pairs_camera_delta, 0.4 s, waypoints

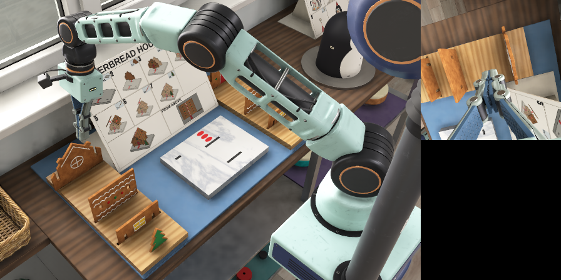R -320 -20 1182, -13 78 61, -71 -50 49, 0. Base. Camera 1052, 0 -70 -71

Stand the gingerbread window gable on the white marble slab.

position x=-19 y=-1 z=+16 rotation rx=-1.8 ry=-3.0 rz=+3.0 grip=+34 | base forward=+0 left=+0 turn_left=+0.0
